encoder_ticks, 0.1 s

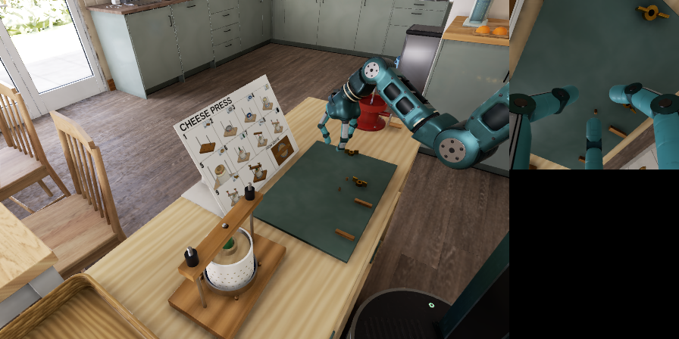R joints 56 16 99 19 -80 153, 355 -347 128, 1 1 -100, -89 45 0, 40, tips 0 -28 153, 24 14 152, -24 14 152. Torso joints 743. Base. Camera 542 436 626, 7 -79 -61, -100 -7 -3
2689,2231,3175,2268,1141,3788,40,0,-28,153,24,14,152,-24,14,152,743,0,0,2048

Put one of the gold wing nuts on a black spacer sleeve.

2756,2247,3100,2271,1197,3762,39,0,-28,153,24,14,152,-24,14,152,743,0,0,2048
